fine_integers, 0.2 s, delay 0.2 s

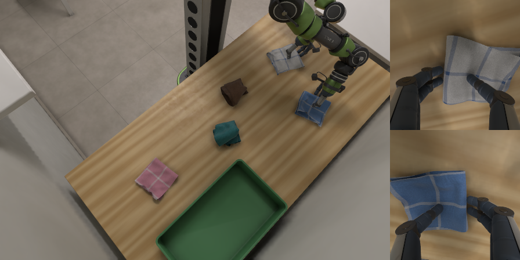R 576 -73 801, 1 -2 -100, -22 97 -2, 44, tips 0 -31 145, 12 30 146, -12 30 146. L 371 63 801, -1 -2 -100, -47 -88 2, 44, tips 0 31 145, 12 -30 147, -12 -30 147. Base. Camera 477 -796 1750, -21 25 -94, 75 66 1
57559,-7316,80105,-3523,31177,-364,4397,0,-3103,14550,1152,2988,14646,-1151,3021,14636,37083,6330,80079,30264,-7596,-108,4359,0,3080,14526,1152,-3013,14663,-1152,-2966,14660,0,0,0

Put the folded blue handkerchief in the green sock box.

57561,-7268,79333,-3523,31173,-361,4422,0,-3067,14542,1151,2998,14640,-1152,3032,14629,37031,6325,79377,30264,-7596,-103,4377,0,3031,14515,1152,-3021,14670,-1151,-2973,14666,6,16,3
